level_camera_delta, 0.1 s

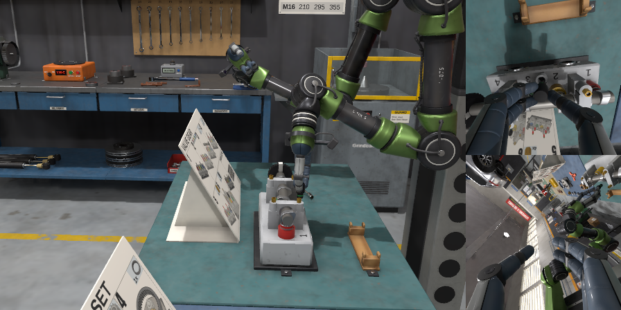R 39 153 1373, 17 -3 -99, 62 78 8, 28, tips 0 -23 145, 12 22 146, -12 22 147. L 173 424 1043, 0 100 1, -25 1 -97, 12, tips 0 13 144, 12 -16 146, -12 -15 146. Base. Camera 585, 0 32 95, 100 -1 0

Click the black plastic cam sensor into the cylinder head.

R500500500500500500499t500500500i500500500m500501500 L500519499501500500488t500479490i500522490m500517493 B500500500
